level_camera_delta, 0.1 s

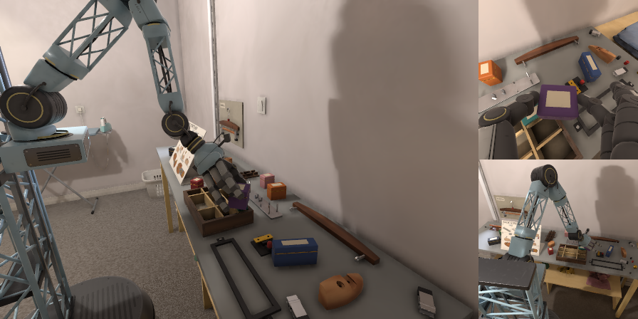R -7 306 681, 70 70 -14, -18 -1 -98, 68, tips 0 -47 176, 30 101 173, 0 45 178, -30 102 173. Camera 463, 0 30 95, 100 2 0

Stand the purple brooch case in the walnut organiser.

R463504505502473502485t500506499i500502499m500493499r500500499
